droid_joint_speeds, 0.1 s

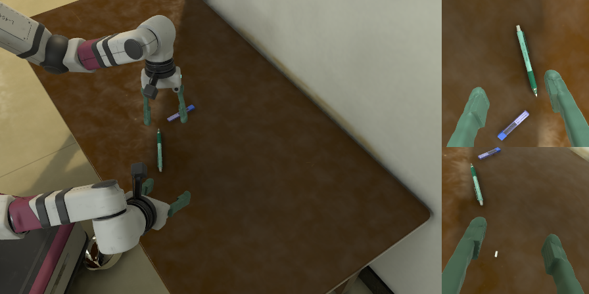R joints 41 -10 62 43 -75 116, 546 67 97, 15 79 -59, 98 -18 0, 70. L joints 28 21 92 38 -110 -58, 487 277 96, 8 -26 -96, -96 -29 0, 70. Torso joints 521. Camera 759 -431 934, -12 60 -79, 98 20 1

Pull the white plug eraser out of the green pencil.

done
